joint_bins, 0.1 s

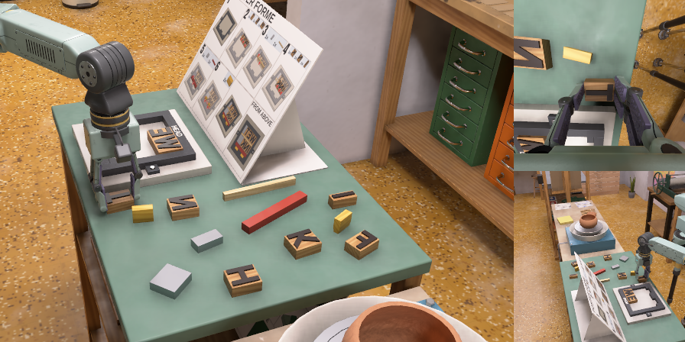R joints -80 106 68 142 63 90 28, 499 17 33, 0 0 -100, -100 6 0, 49. Torso joints 568. Base. Camera 253 -916 713, 41 73 -55, 88 -47 4

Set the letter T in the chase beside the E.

128 128 127 127 127 129 128 83 128 128 128 128
